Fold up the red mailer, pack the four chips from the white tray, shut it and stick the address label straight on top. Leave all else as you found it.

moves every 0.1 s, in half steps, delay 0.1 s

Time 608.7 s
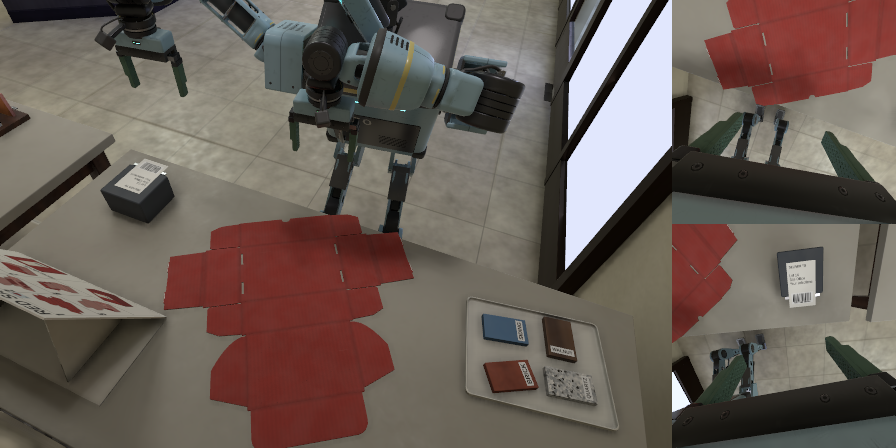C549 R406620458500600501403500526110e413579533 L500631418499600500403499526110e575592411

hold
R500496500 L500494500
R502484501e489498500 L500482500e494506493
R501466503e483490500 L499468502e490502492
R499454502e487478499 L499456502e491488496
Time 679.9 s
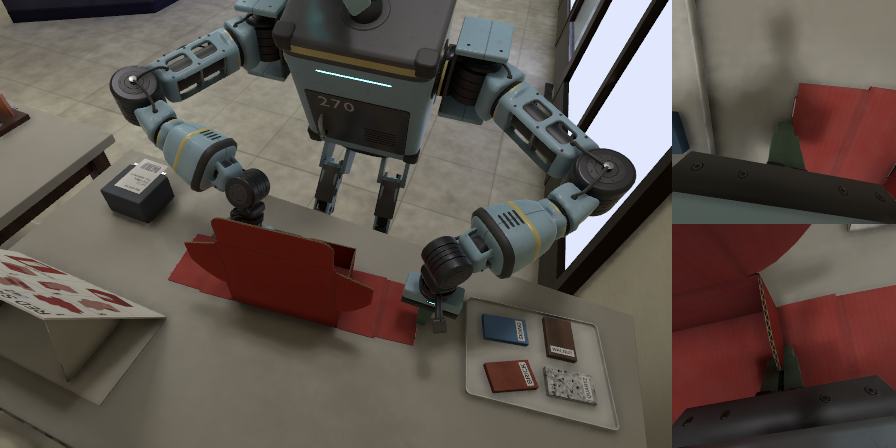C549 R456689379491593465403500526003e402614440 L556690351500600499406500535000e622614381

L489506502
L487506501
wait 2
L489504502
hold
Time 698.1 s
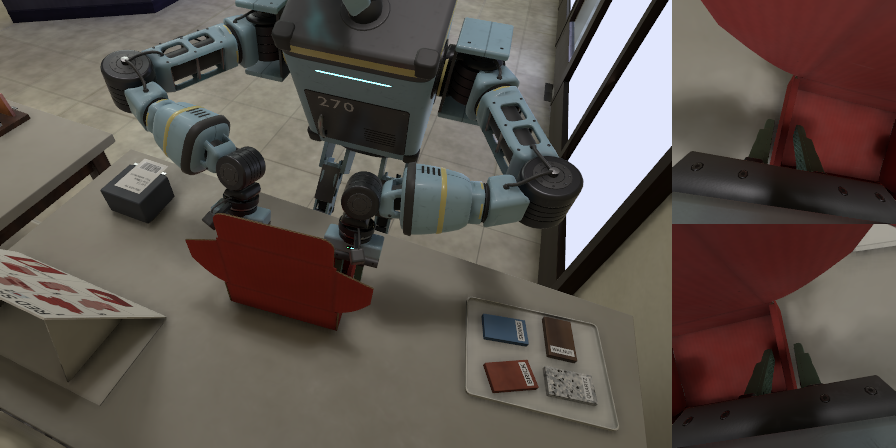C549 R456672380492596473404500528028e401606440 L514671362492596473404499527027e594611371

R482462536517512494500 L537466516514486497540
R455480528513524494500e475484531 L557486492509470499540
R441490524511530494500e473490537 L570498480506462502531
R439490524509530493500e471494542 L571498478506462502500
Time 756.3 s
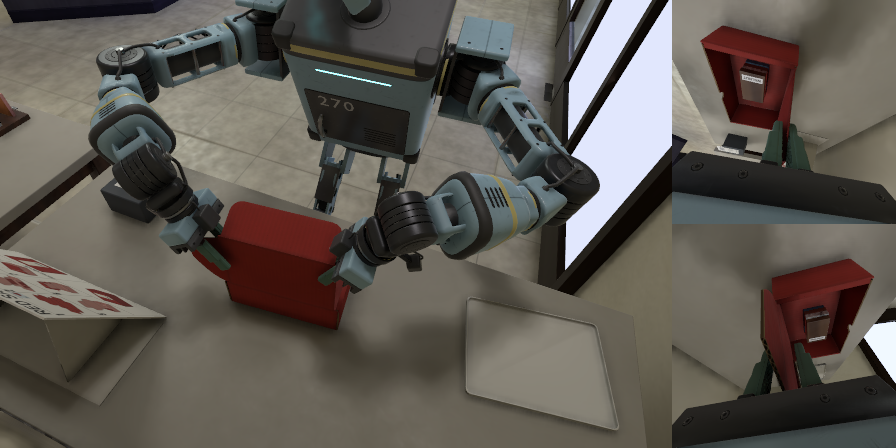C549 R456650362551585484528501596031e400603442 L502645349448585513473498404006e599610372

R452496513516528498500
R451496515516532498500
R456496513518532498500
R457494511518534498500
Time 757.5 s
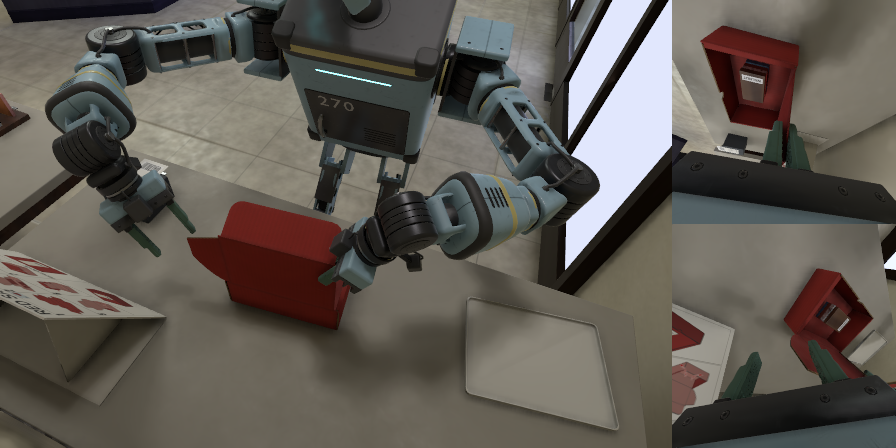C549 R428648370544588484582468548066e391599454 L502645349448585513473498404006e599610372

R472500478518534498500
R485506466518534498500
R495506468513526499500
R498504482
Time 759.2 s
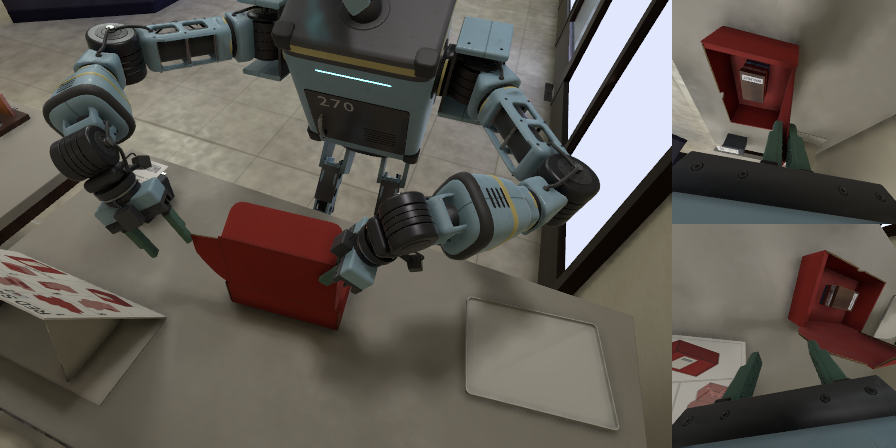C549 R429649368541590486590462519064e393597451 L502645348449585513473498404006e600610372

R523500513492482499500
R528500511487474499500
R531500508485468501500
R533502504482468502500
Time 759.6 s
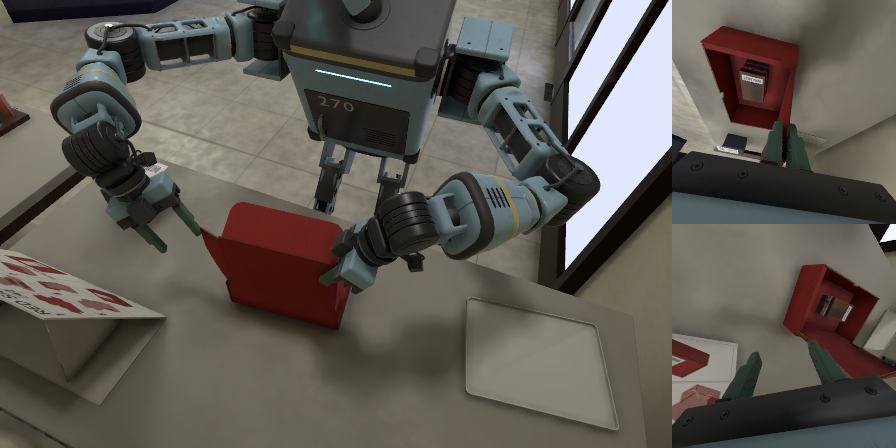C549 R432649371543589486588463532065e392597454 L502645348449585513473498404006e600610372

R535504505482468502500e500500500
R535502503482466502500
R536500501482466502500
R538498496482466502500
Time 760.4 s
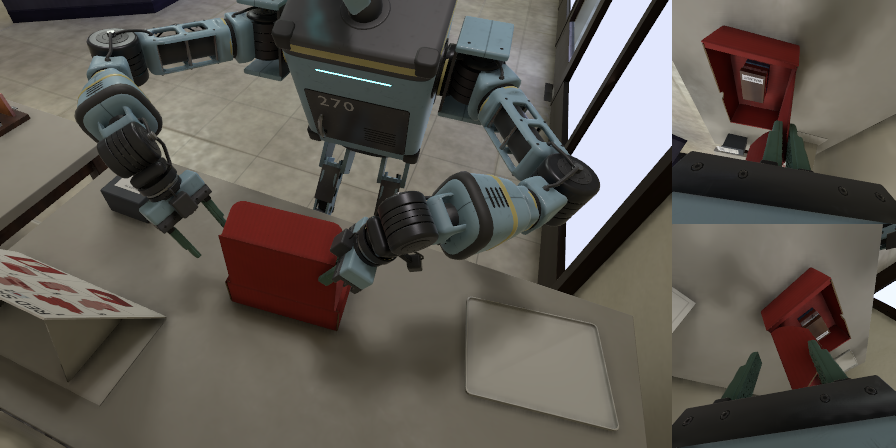C549 R448648371547587485561480577066e394599450 L502645349448585513473498404006e599610372

R535492477480468501500
R530492477480468501500
R525494480482470502500
R517494479484476502500
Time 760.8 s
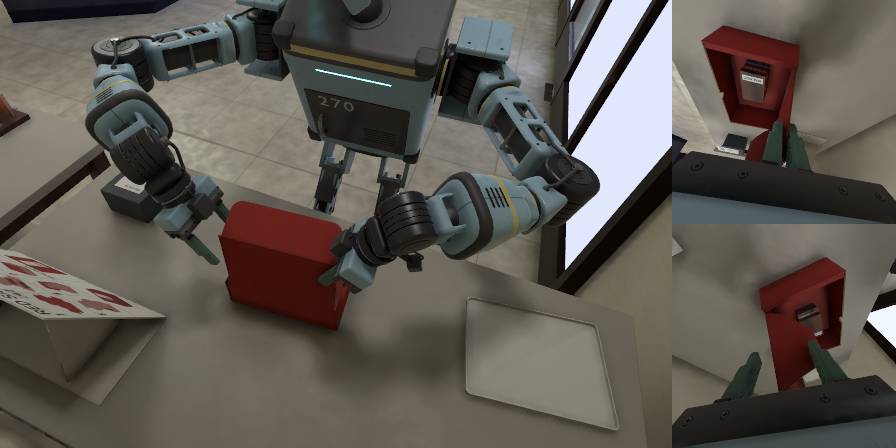C549 R455646366549586484540494591066e397601445 L502645349449585513473498404006e599610372

R512494481489484502500
R507496488494492500500
hold
hold
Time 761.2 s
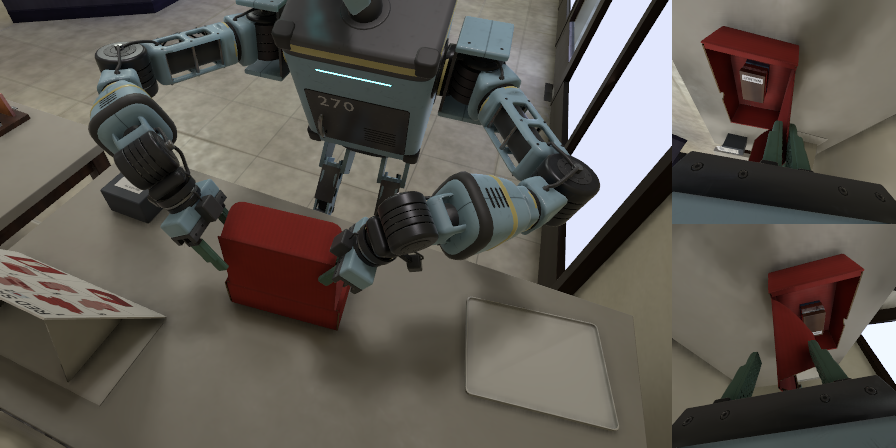C549 R458645362550585484528502596066e400601442 L502645348448585513473498404006e599610372

R500498500500502500460
R500498500500500500460
R500500500500500500460
R498500499500500500460
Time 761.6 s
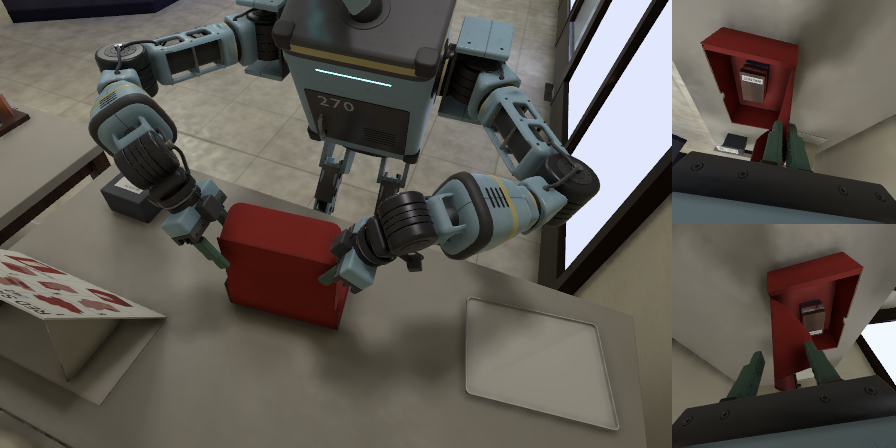C549 R458645363550585484527502596049e400601442 L502645348448585513473498404006e599610372

R500500500500500500490
R502500501500502500484
hold
R500500500500500500500
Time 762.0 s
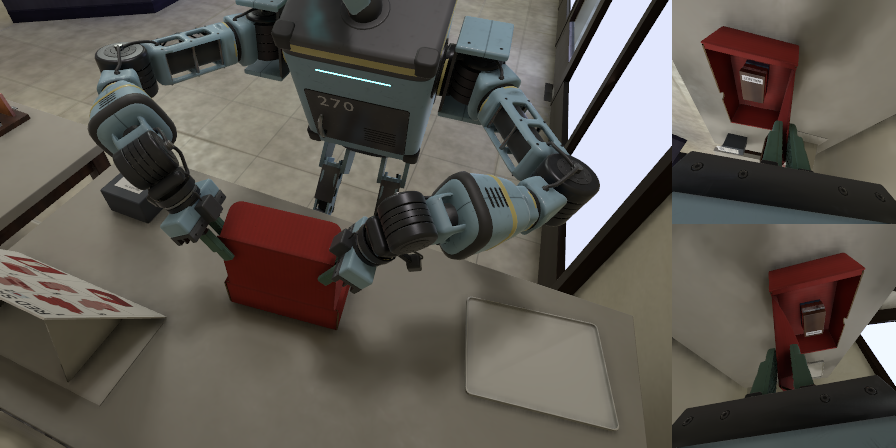C549 R458645363550585483528502596025e400601442 L502645349448585513473498404006e599610372

hold
hold
hold
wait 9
R500502500500500500524 L501500498500500500523
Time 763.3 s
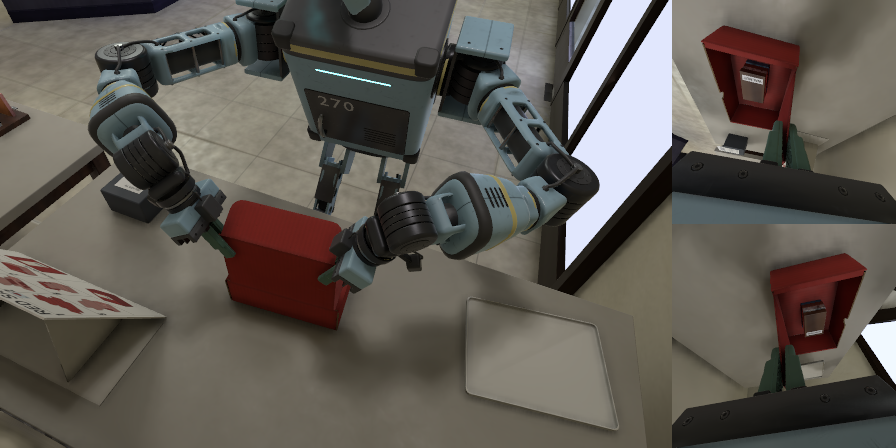C549 R458645362550585483528502596006e400601442 L502645349449585513472498404006e599610372

hold
hold
L497500501500498500500
R490500505500500500528 L511500498500500500528
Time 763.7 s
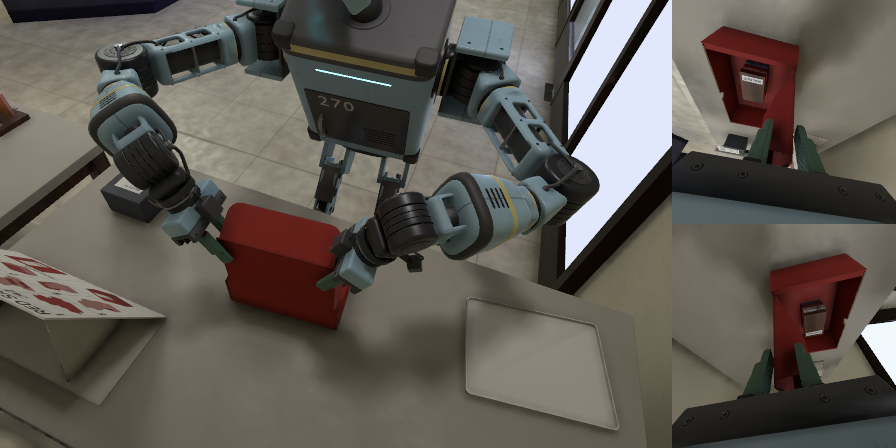C549 R458645363550585484528502596030e400601442 L502645349449585513472498404030e599610372

R469500514 L534500494
R449500521 L556502489
R439500525e472496539 L565500487
R434500532500500500472 L556480488500500496500
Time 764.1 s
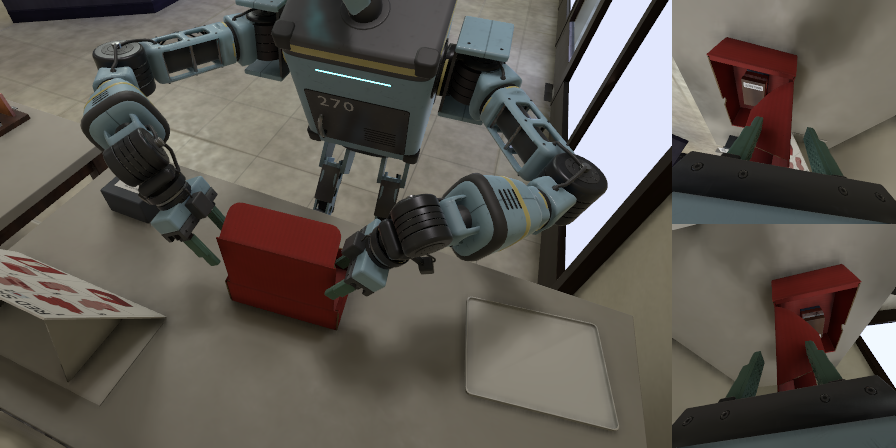C549 R452645365550585483528502596058e397602445 L508645347449585513472498404058e605610374

R431502544 L534442490501502487500
R430506554 L515416495503502482500e476440491
R430506559 L510408497504502480500
R433506557 L501410498504502480500
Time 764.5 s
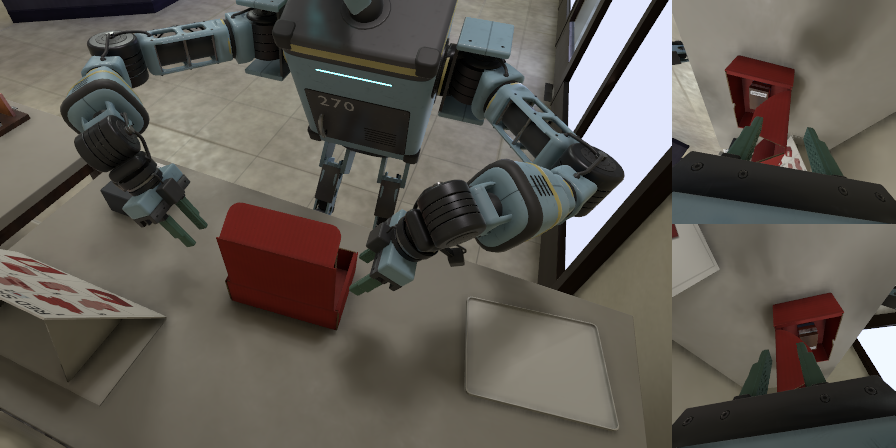C549 R438646374550585483528503596030e390602457 L517635345455588514472501404058e607603374

R433506556 L484418502504502480500
R445506543 L458440509504502480500
R472502521 L431470516504502480500
L415496520503500482500
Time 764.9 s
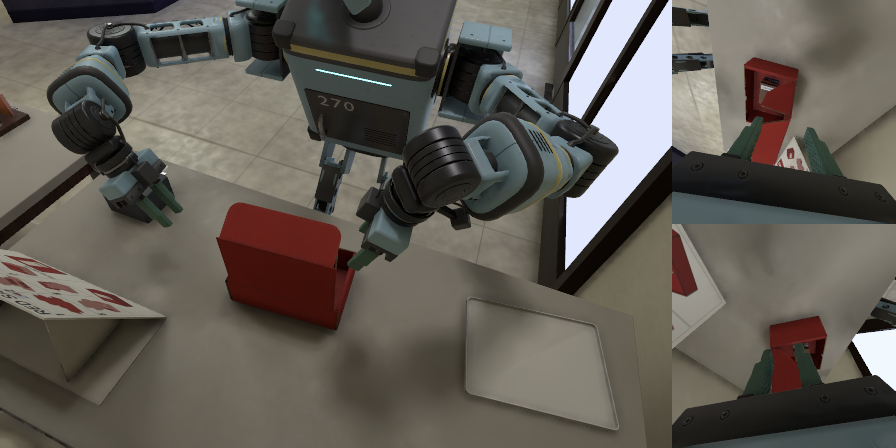C549 R424647385550585483528503596030e384603470 L514618346468593518471508405058e594591372

R501500498 L412510522503500482500
L416516523503502482500
L415518525501502481500
L434516521501500486500
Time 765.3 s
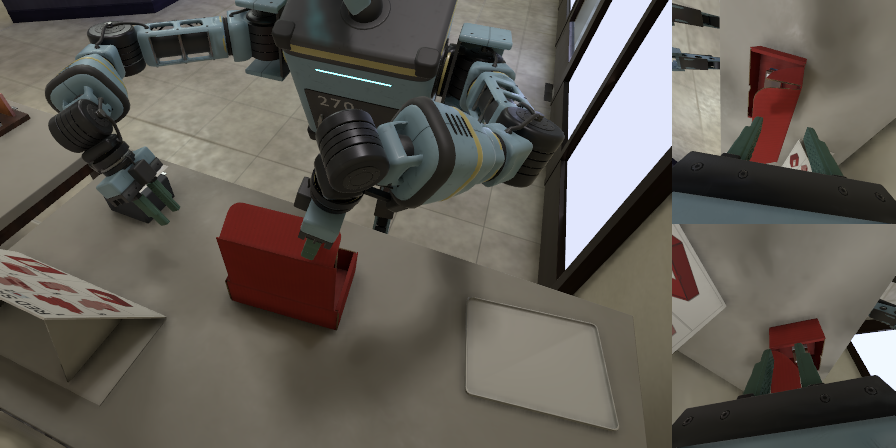C549 R423647386550585483528502596030e384603471 L495618351482596521472515405058e571587373

L468508511
hold
hold
L500500500
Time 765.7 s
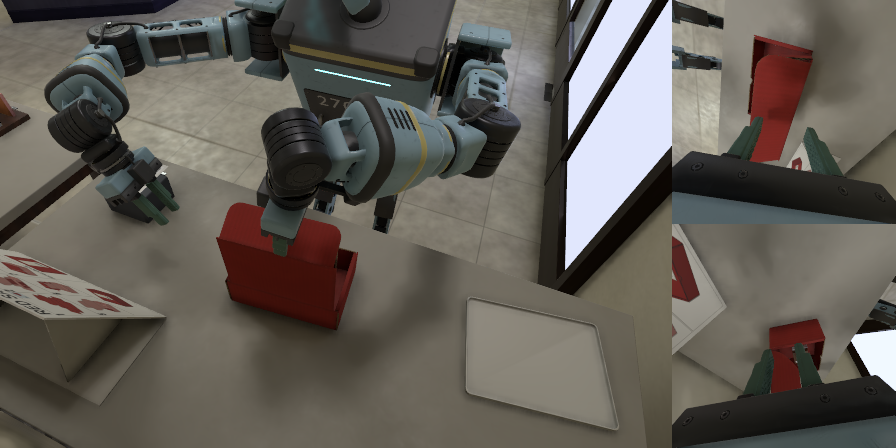C549 R423647386550585483528502596030e384603471 L487620353488597522473518405058e559587376

L497508501
L497524501500502500500
L501534503
L505534508
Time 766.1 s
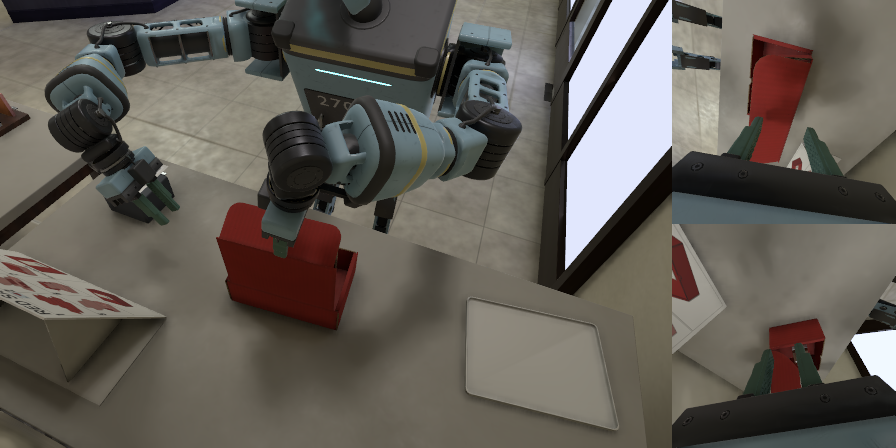C549 R423647386550585483528503596030e384603471 L486623353488597522472518406058e559588375

L506530513
L504530512
L502532507
L501532503
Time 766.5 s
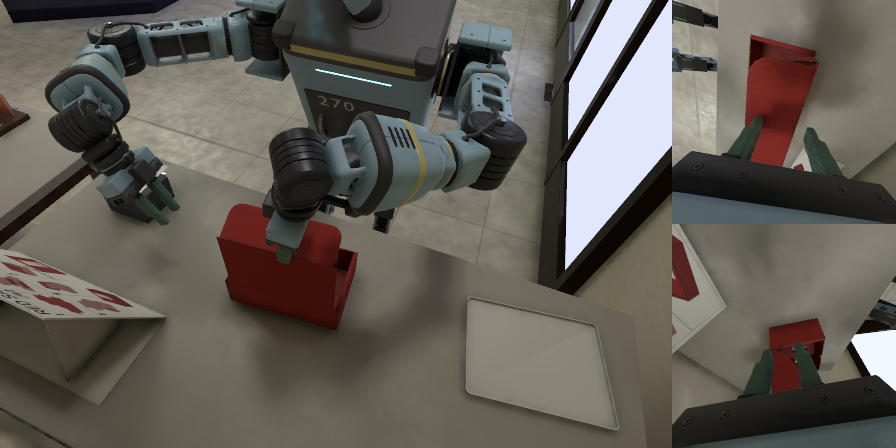C549 R423647386550585483528503596030e384603471 L487629356488597521472517406058e563592374

L500530500
L499526497
L500524504500500500496
L507522520e519504495
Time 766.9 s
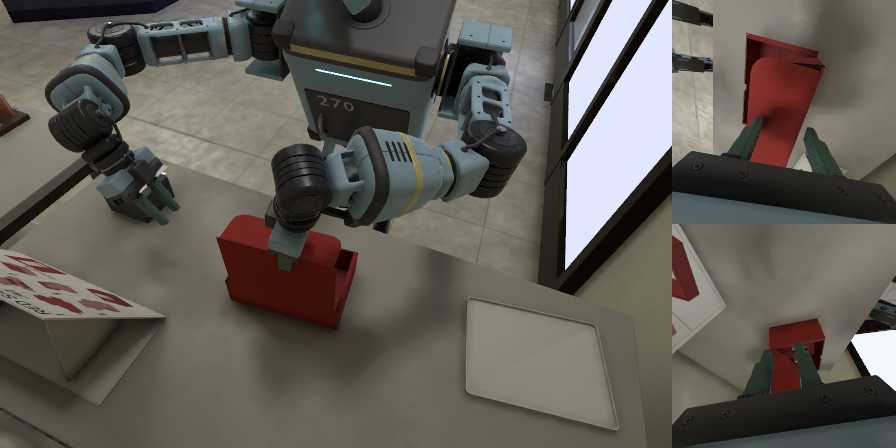C549 R423647386550585483528503596030e384603471 L487635356488597522472518406058e563595373

L511522532498500499494
L512522535
L511524532
L509524527
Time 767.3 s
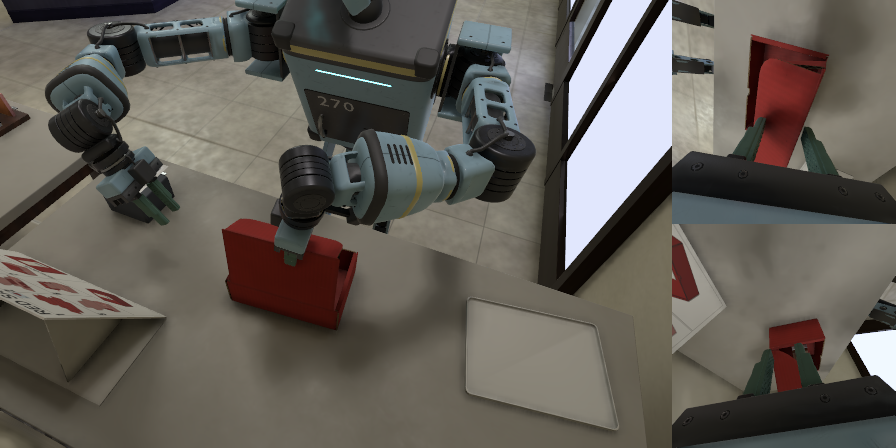C549 R423647386550585483528503596030e384604471 L489640362489597521472517406050e568596372

L510524525500502500496
L508526523
L507530522495500502500
L508530523483500506500
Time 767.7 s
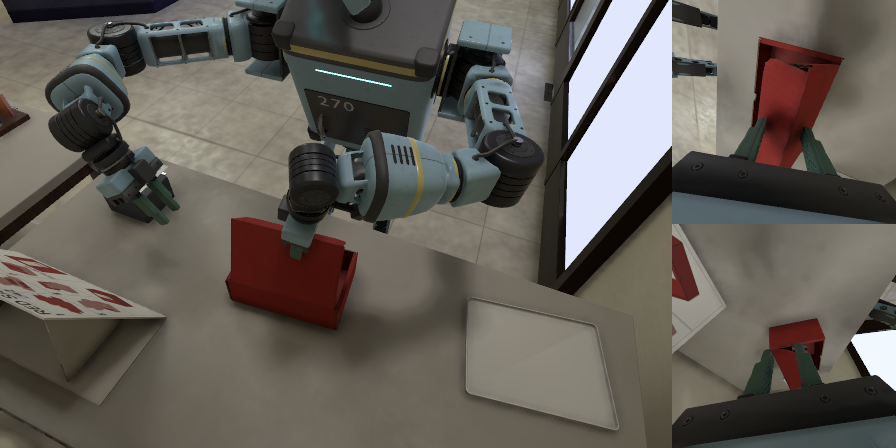C549 R423647386550585483528503596030e384604471 L491644367488597521471517406048e572598371

L508532523473500509497
L509532521469500509500
L508532518469500509500
L506532517471500508500
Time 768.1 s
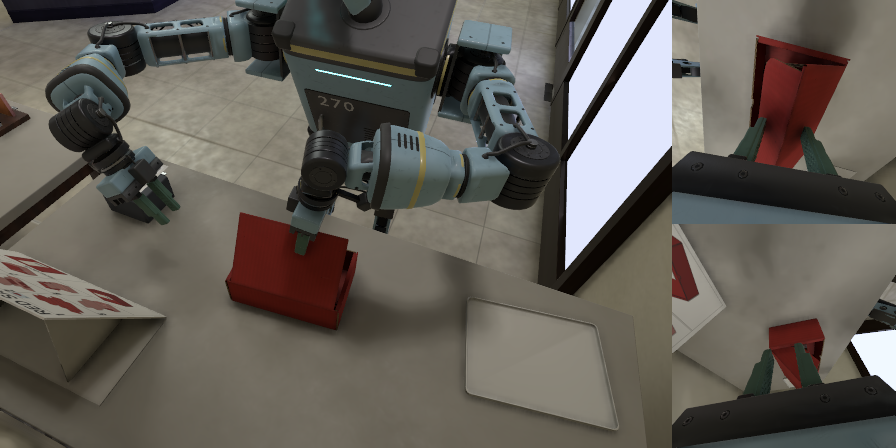C549 R423647386550585483528503596030e384604471 L492649373483598503471498404049e578599371

L506534517471500508500
L507534516469500509500
L505528510476500508500
L502514505
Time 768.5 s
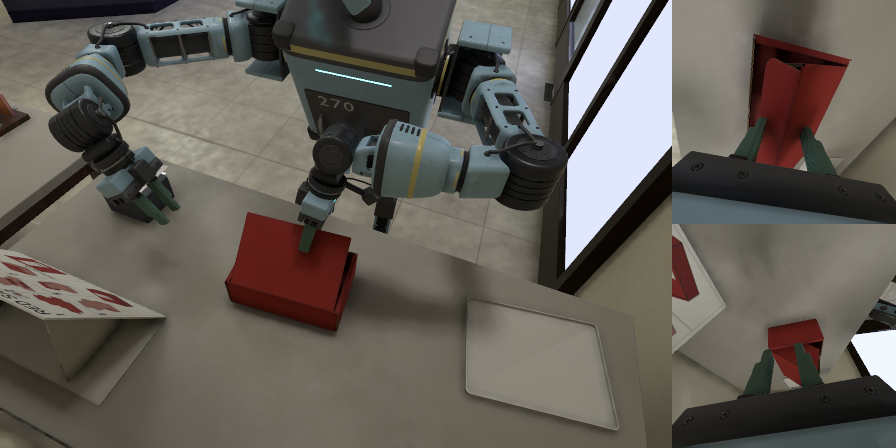C549 R423647386550585483528503596030e384604471 L493655377476595480472474408048e581599371

hold
hold
L502512501496500500500
L504522506490500503500
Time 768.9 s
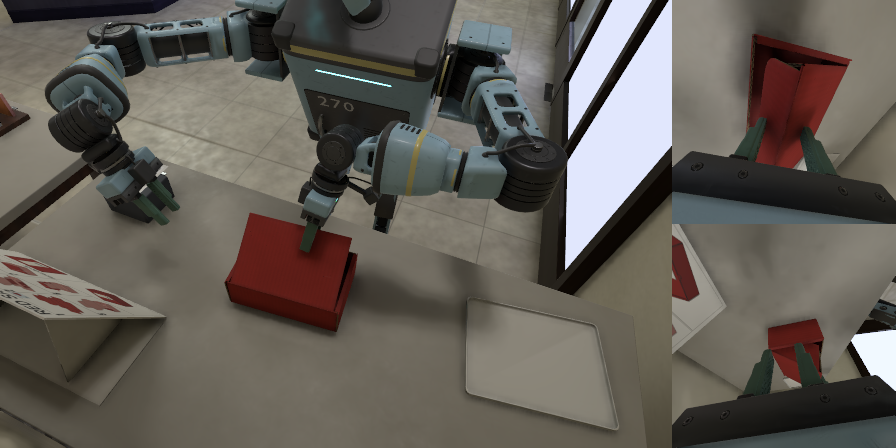C549 R423647386550585483528503596030e384604471 L494656378475594476472469409048e581599371

L503528508490498503500e498508499
L504526506493498502503e498506499
L503520508505500498500
R500502500 L505516510517500494508
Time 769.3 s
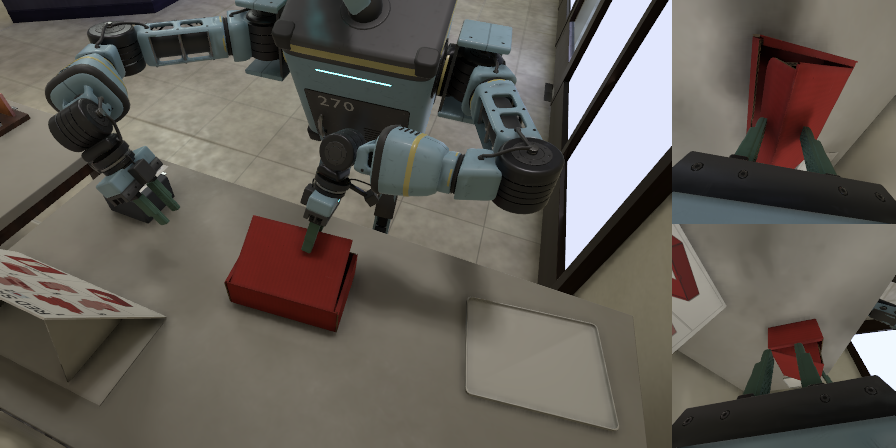C549 R423647386550585483528503596030e384603471 L494661379473591469473462411047e581601371

L504512512524500492500
L504514512527500491512
L504512512527500491500
L503512510527500491500
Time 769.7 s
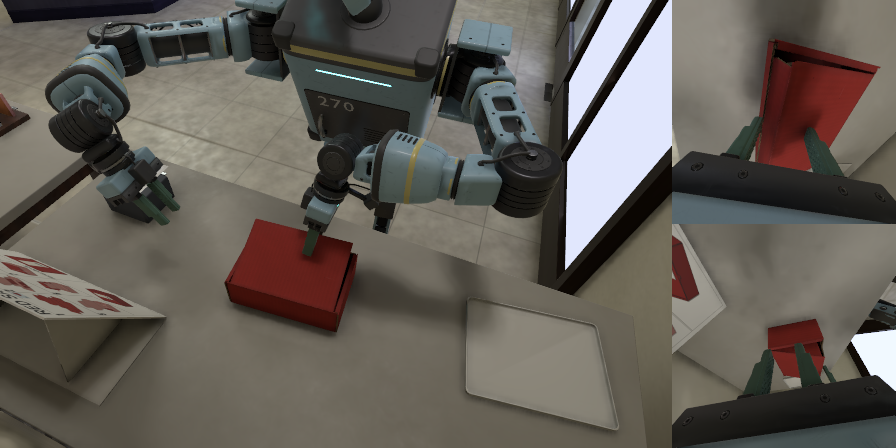C549 R423647386550585483528503596030e384604471 L495664382477596484472477407060e581603370

L503514508530500490500
L503516508534500490500
L504514512537500489500
L504514517534500490500
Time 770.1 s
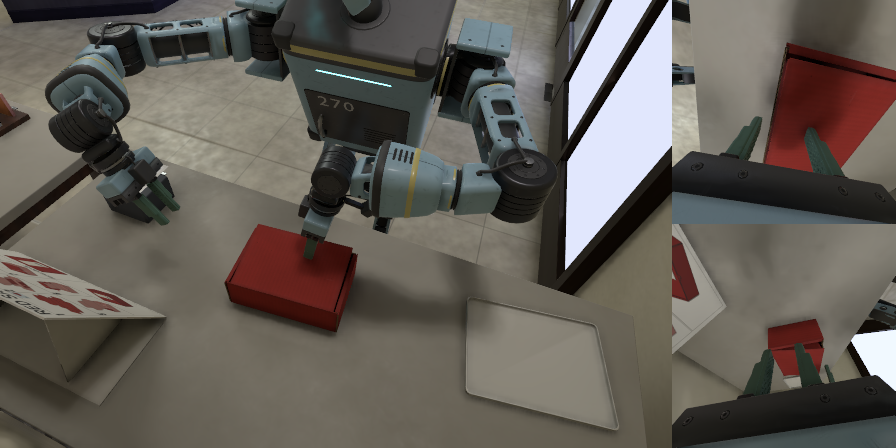C549 R423647386550585483528503596030e384604471 L496666384484598505471500404060e580607371

L504514512520500493500
L502516505
L501512503
hold
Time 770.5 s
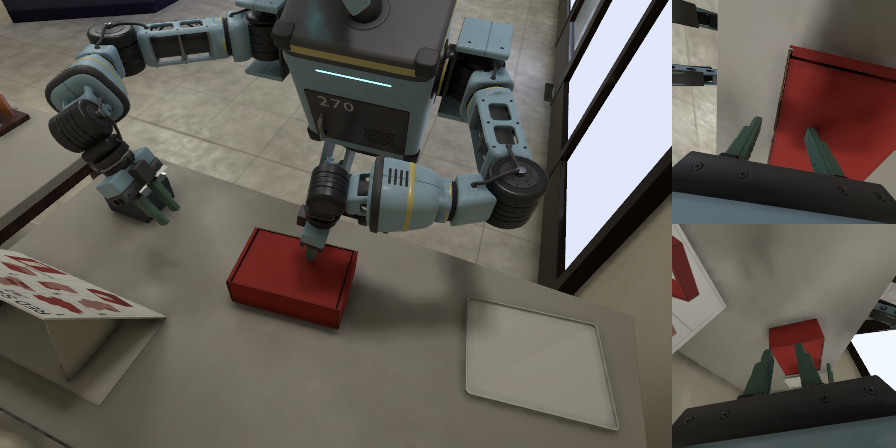C549 R423647386550585483528502596030e384604471 L496669386489597521471517406060e579611371

hold
hold
hold
R497504497498502499500
R493508495494506498500
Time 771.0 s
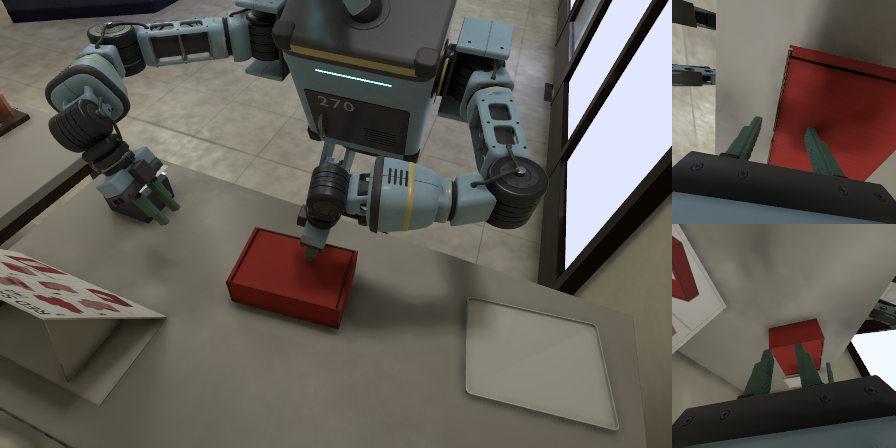C549 R423647386550585483528503596030e384604471 L496669386488597520471516406060e579611371

R490512494493508497500
R488514491488510498500
R485518490486512499500
R478518489484516498500
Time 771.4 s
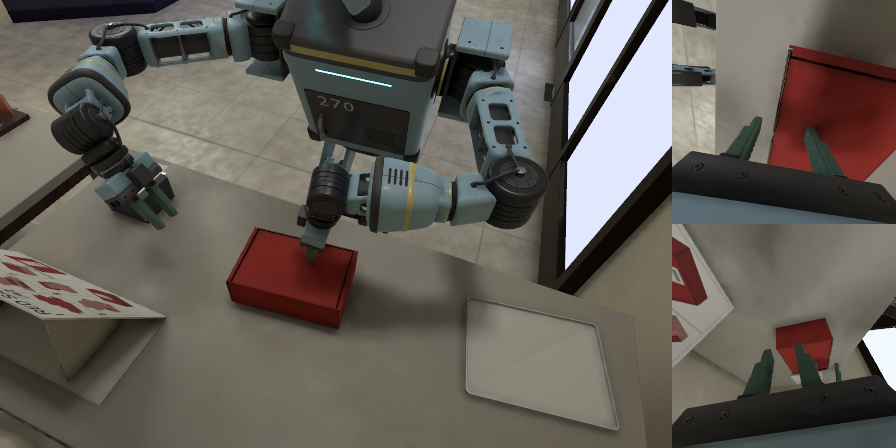C549 R421650384550583474534509594030e383605474 L496669386488597520471516406060e579611371

R475520488480518496500
R468520488477518498500
R465518491475520499500
R460514493473522498500
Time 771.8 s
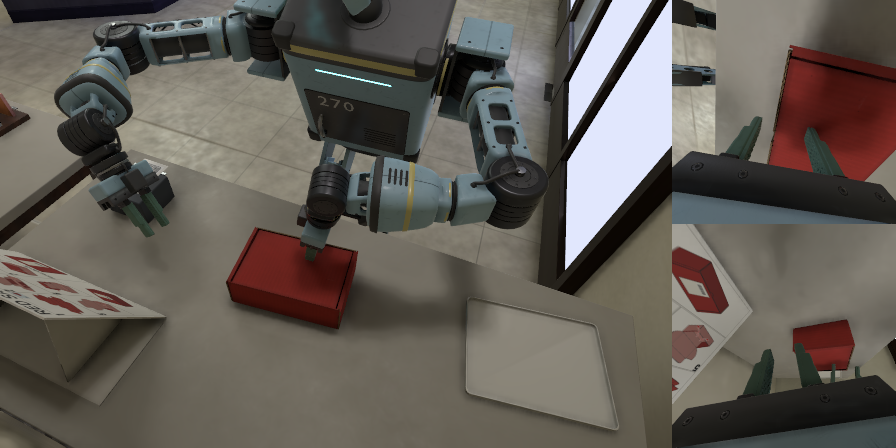C549 R415654382547576456546522586030e381608481 L496669386488597520471516406060e579611371

R454512497472524500500
R450508502471526502500
R446504507468526505500
R441498514466526506500
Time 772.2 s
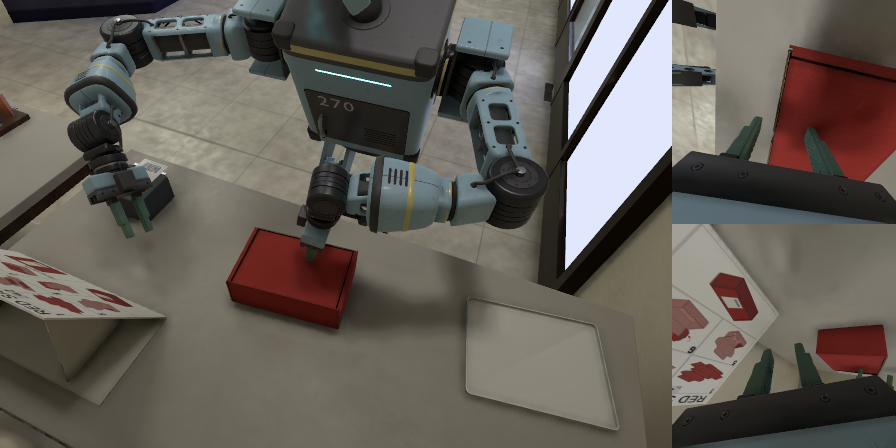C549 R405656382536565433560539570030e380610493 L496669386488597520471516406060e579611371

R434492521467526508500
R428486530465526512500
R425480539466524517500
R420474550467524519500
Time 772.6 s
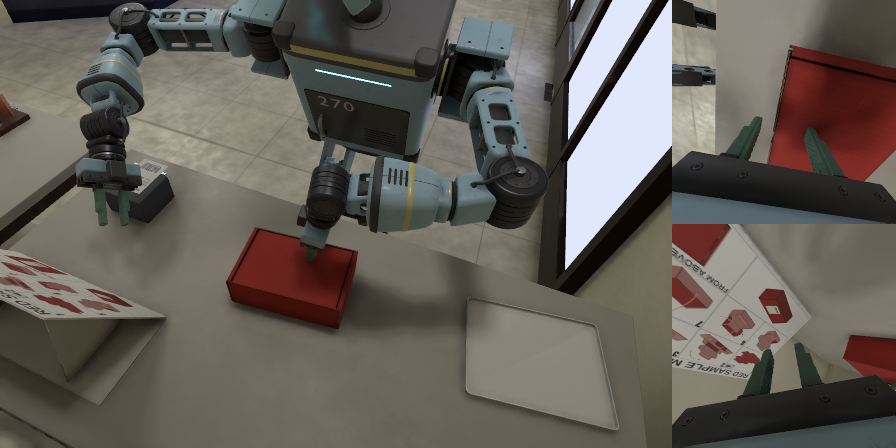C549 R390654387516547413567559545030e381609507 L496669386488597520471516406060e579611371

R418466562467522524500
R422460575468518528500
R426456585470514533500e526456570
R439454596474508535500e531448570
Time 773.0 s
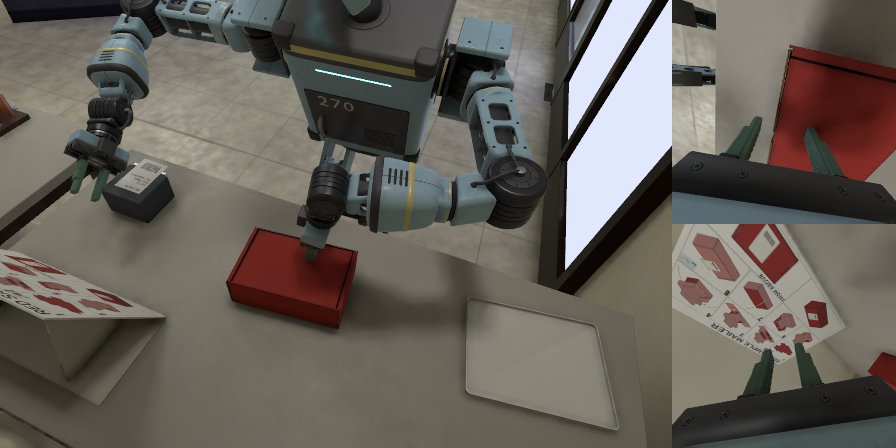C549 R373646402495526403559579518030e384603523 L496669386488597520471516406060e579611371

R452452601477504536500e535444565
R468454604482498536500
R486456602487490534500
R503464598492486531500
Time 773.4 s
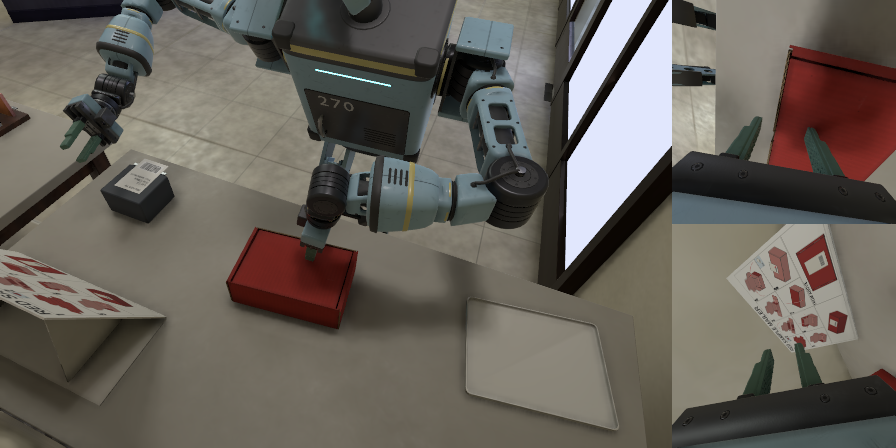C549 R364636424490509401535593504030e392591537 L496669386488597520471516406060e579611371

R516470590496482526500e542452540
R526474583498480523500
R530480578500480517500
R533484571503480514500e534460522
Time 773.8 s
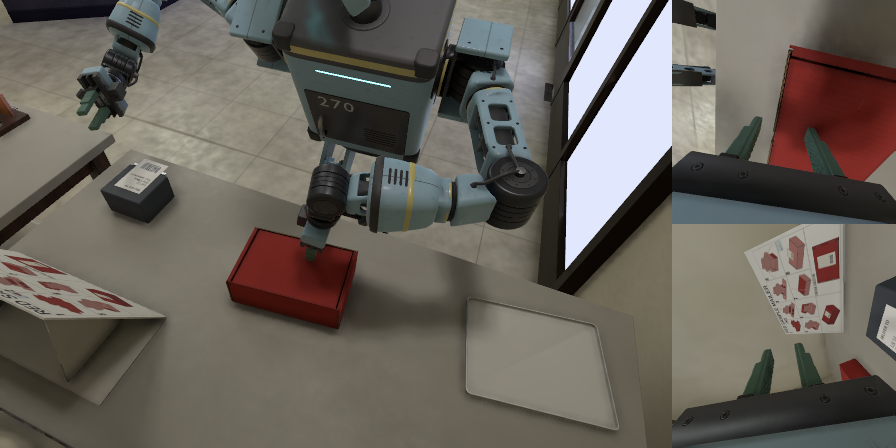C549 R368629443502505400516599505030e401580546 L496669386488597520471516406060e579611371

R532488562505482510500e531466519
R529492552505484508500e527472513
R526496544506486507500e522476509
R521496534505488504500e519482507
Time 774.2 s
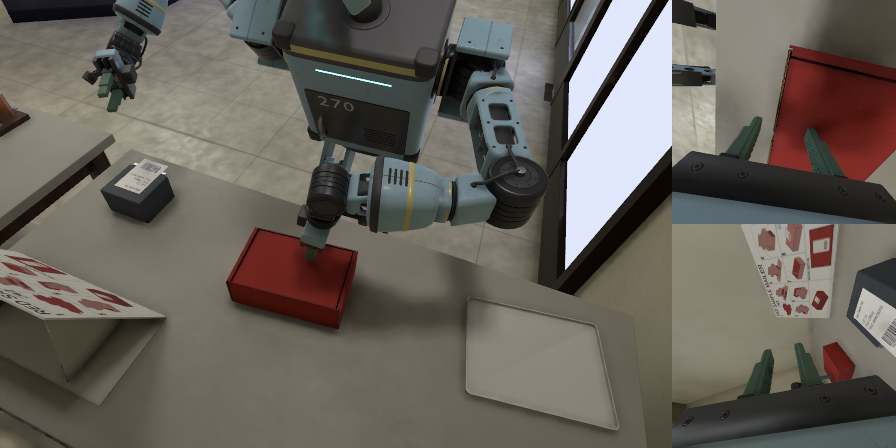C549 R375627456514509401507599510030e408572550 L496669386488597520471516406060e579611371

R514496525504492501500
R508498514502496501500
hold
R502500501500498500500
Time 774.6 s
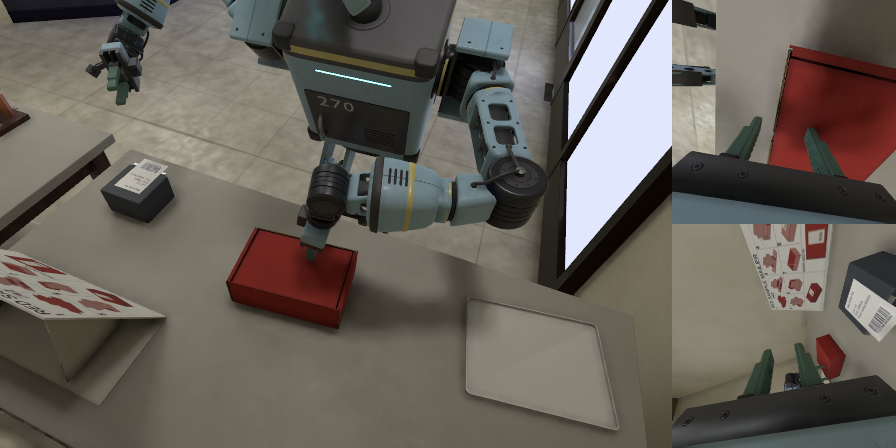C549 R378626461519512402505599513030e411569551 L496669386488597520471516406060e579611371

hold
hold
R503538503 L501466498497498497460e496470499
R506574511 L504430491490498492460
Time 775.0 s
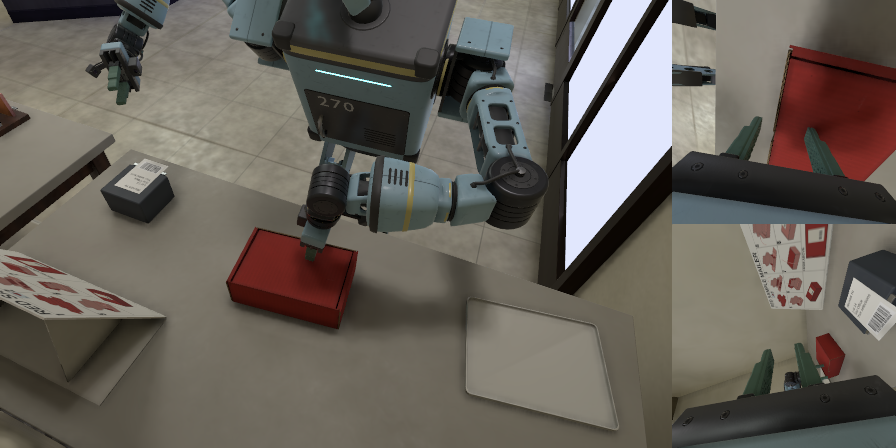C549 R378627461519512403505599513030e411569551 L497669386489597520471516406060e579611371

R507590516 L514426465486500492460
R507590516 L528450438486500492460
R508588512e469550490 L539472416486500492473
R510586513 L541484411486500492500
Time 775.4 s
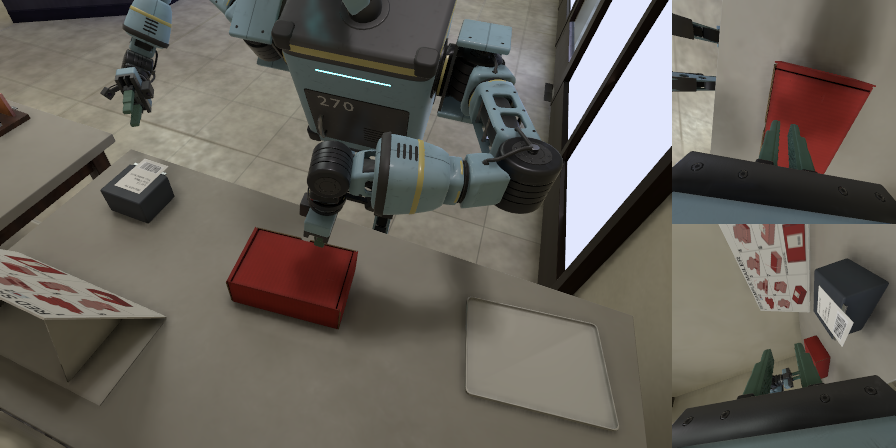C549 R379646464519511403506599512030e405577549 L501655377494599510473508404005e580601371

R509588514 L539488410486500492500
R508584514 L537488416486500492500
R504552506 L523494447491500495500
R502518501
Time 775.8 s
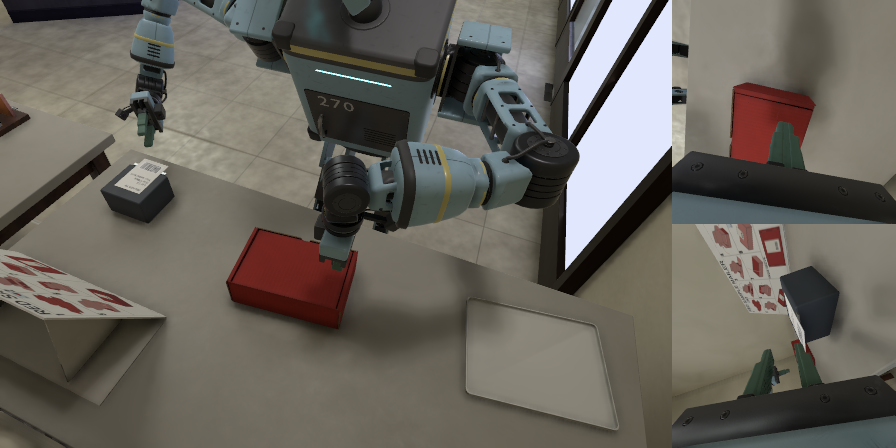C549 R381664467519511402506599513030e398588545 L509653359500600501473501404000e585597371

hold
hold
L500500500
R501504498
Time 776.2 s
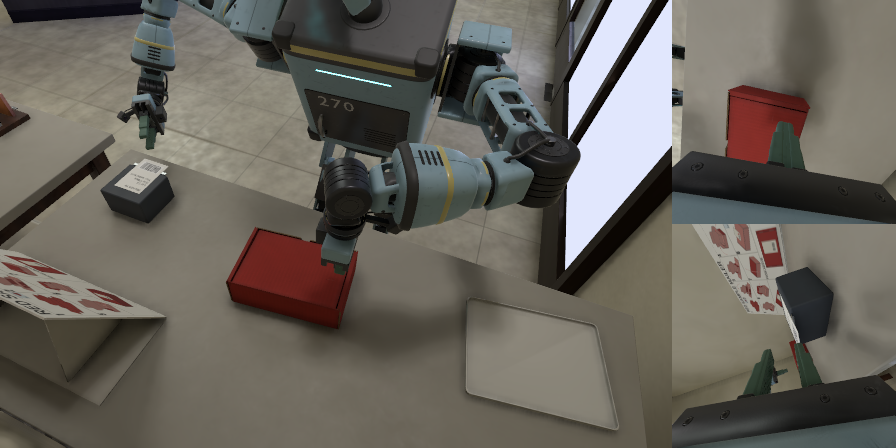C549 R381664467519511402505599513030e397590544 L509653358500600500473500404000e585597371

R502516490
R504528478
R508530469
R507526464500502500500
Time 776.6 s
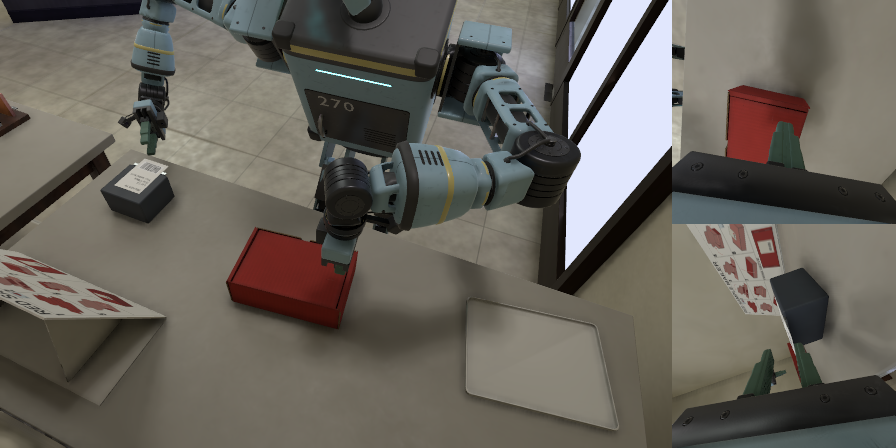C549 R382668464519511403505599513030e395592542 L510653358500600500473500404000e585597371

R507516464
R506506468
R505502472
R504502478e501508503
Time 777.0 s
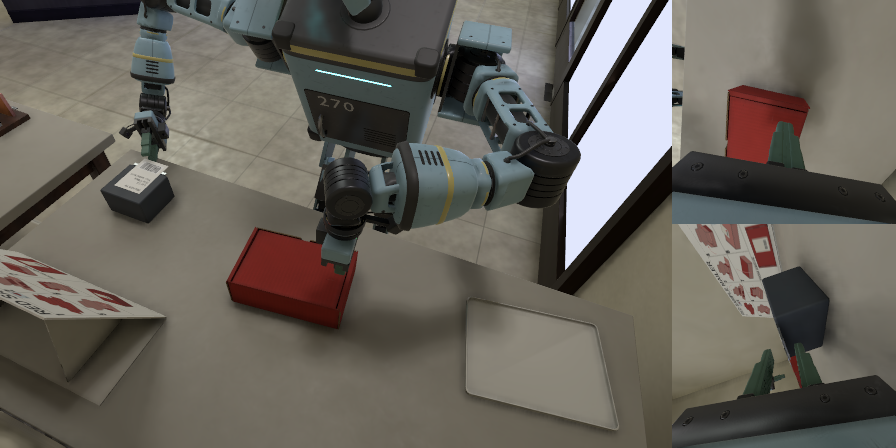C549 R383671457518511402506599513030e392596538 L510653358500600500473500404000e585597371

R503502486e501506503
hold
hold
R500502500500500500470
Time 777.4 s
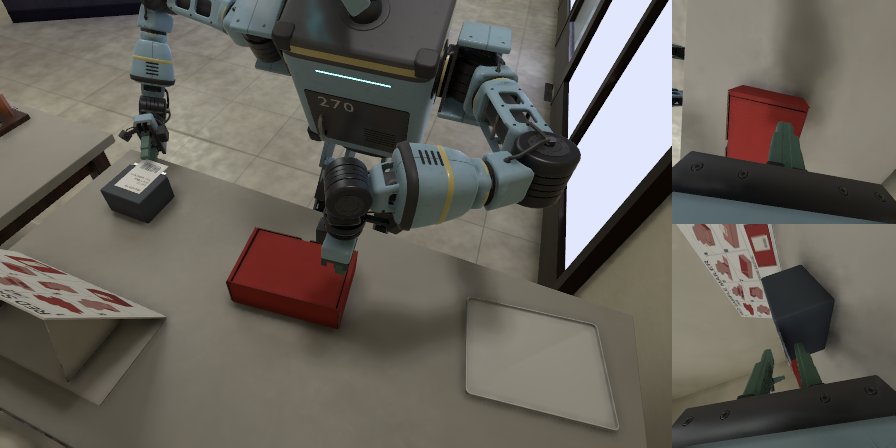C549 R384671454518512402506599513030e392597538 L509653358500600500473500404000e585597371

hold
R500500500
hold
hold
